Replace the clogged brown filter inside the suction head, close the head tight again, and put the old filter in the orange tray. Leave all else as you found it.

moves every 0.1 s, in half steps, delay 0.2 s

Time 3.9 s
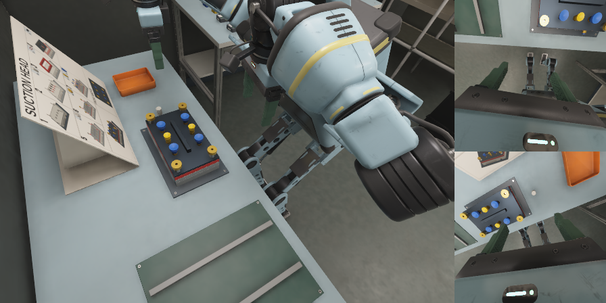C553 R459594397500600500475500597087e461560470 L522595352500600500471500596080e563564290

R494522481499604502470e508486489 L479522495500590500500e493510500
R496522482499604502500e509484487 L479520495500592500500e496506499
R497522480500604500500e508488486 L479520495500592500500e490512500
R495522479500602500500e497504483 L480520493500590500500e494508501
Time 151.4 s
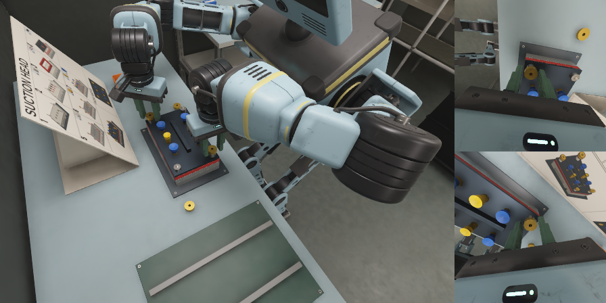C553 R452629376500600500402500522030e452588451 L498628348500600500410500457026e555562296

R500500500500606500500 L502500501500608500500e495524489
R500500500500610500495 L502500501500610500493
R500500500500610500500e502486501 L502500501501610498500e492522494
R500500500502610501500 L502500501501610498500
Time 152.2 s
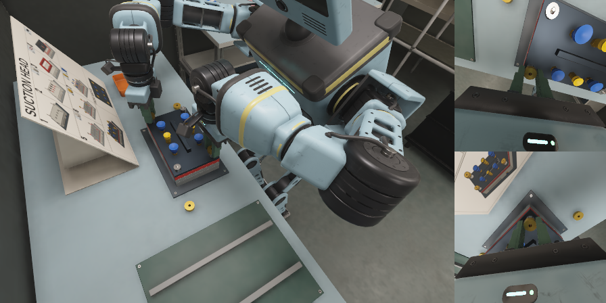C553 R452629376500600500515500599024e452585451 L498628348499600500451499587023e553572292

R500500500500610500500 L500500500500610497500
R500500500499610502500 L500500500500608500500e495518497
R500500500499610502500 L500500500500610500500
R500500500499610502500 L500500500500610500500e497514498
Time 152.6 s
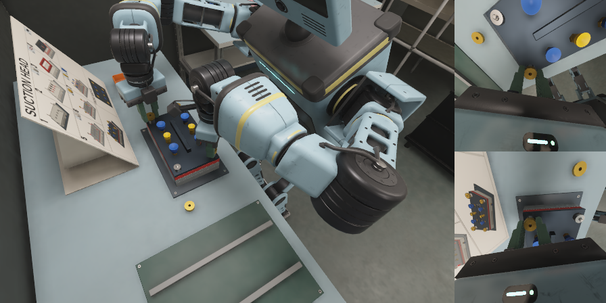C553 R452629376500600500583500555024e453583451 L498628348500600500531500595023e552577291

R500500500500608500500 L500500500501610498500
R500500500502610501500e504484501 L500500500501610498500
R499500502500610503500 L500500500501608498500
R499500502500610503500 L500500500498610499500e496512499
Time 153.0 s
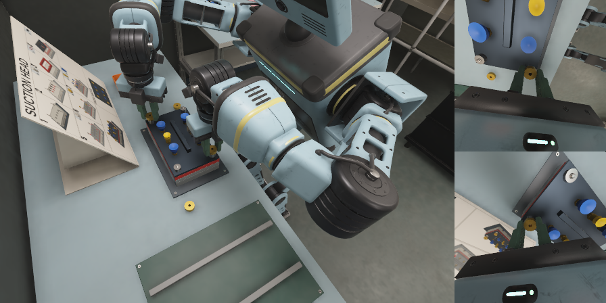C553 R452629376500600500597500476024e453581452 L498628348500600500591500540023e551581290

R499500502502610501500 L500500500498610499500
R499500502502610501500 L500500500500610497500
R499500502502610501500e507480497 L500500500500610497500e493514500
R499500502500608503500 L500500500500608497500
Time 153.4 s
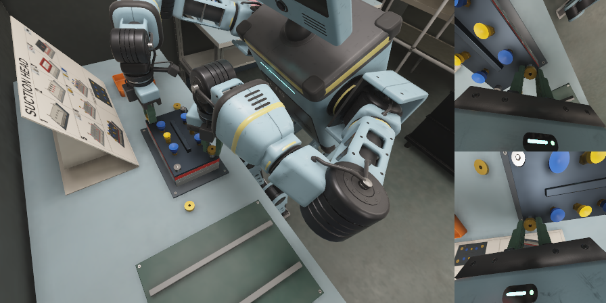C553 R452629376500600500547500412024e454578452 L498629348499600500592501460023e550584290

R499500502500608503500 L500500500500608500500
R499500502502610501500 L500500500500610500500e496510499
R499500502500610500500 L500500500500610497500
R499500502500606500500 L500500500500606497500
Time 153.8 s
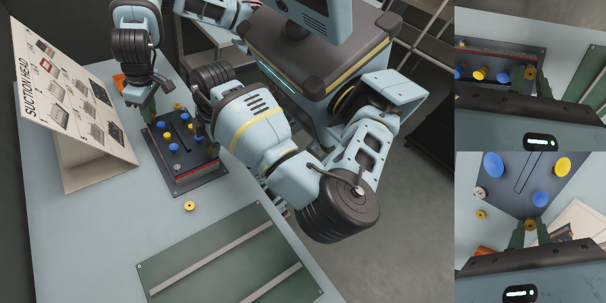C553 R452629376500600500468500405024e455574452 L498629348500600500533500405023e549588290

R499500502502584501500e508482496 L500500500500584500500
R499500502502554501510 L500500500500554500510
R499500502500510500509 L500500500500508500509
R499500502500468500500 L500500500500468500500e504492498
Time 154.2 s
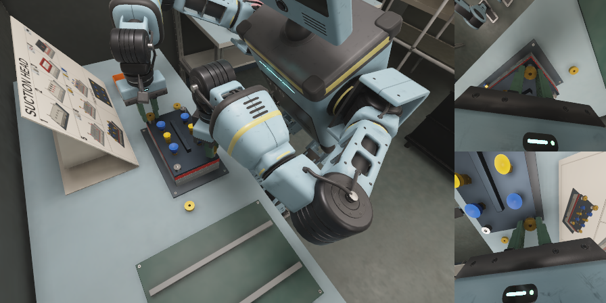C553 R452629376500600500412500453024e457571452 L498629348500600500459500409023e548591290

R500500500500428500500 L500500500500430500500
R500500500500402500500 L500500500500402500500e503482500
R500500500500392500500 L500500500499392502500
R500502500500390500500 L500500500499390502500
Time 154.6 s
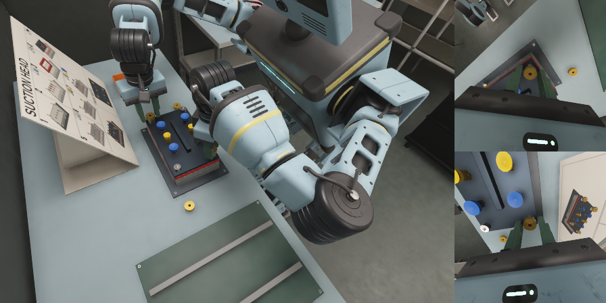C553 R452629376500600500422500437033e456572452 L498629348500600500477500403032e548590290

R500500500500390500500e497510498 L500500500500392500500e504486501
R501500498500390500500 L500500500500390500500
R501498498500392500500 L500500500499390502500
R500500500503392500500 L500500500499392502500e504484501
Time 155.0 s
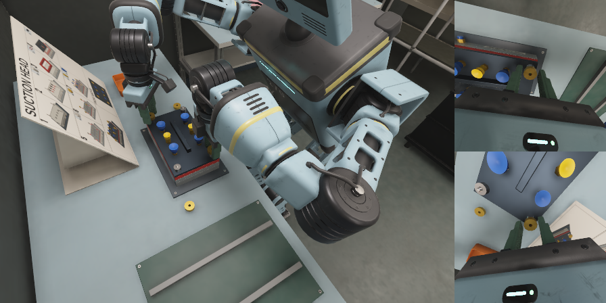C553 R452629376500600500493500400033e455575452 L498629348500600500555500417032e549587290

R500502500500390500500 L500500500499392502500
R500500500500390500500 L500500500502392501500e506480502
R499502502501390498500 L500500500502390501500
R501498498501392498500 L500498500500390500500
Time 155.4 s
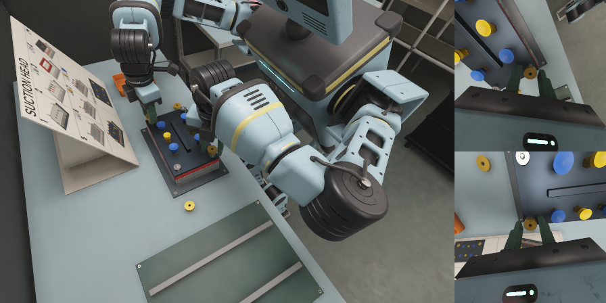C553 R452629376500600501561501421033e454578452 L498628348500600500597500475032e550584290

R501500498500390500500e498506499 L500500500500390500500e506480502
R500500500500390500500 L500500500500390500500
R499500502500390500500 L502500501499392502500
R500500500501390498500 L500500500500392500500e504480505
